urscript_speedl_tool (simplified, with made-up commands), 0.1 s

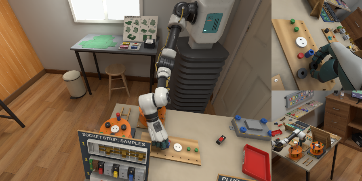R 95 645 355, 0 100 0, 42 0 -91, 23, tips 15 28 124, 24 66 125, 7 65 126, -10 40 66, -21 39 60. Base. Camera 685, -2 65 76, 100 4 0

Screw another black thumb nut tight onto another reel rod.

speedl(in_tool([-0.004, 0.002, 0.027, 0.00, 0.00, 0.00]), a=5)
rq_move(199)
set_thumb([0.010, 0.084, -0.010])
set_index([0.000, -0.047, 0.000])
set_middle([-0.010, -0.067, 0.000])
set_ring([0.001, 0.000, -0.011])
set_little([-0.003, 0.000, -0.010])
set_base([0.000, 0.000, 0.00])
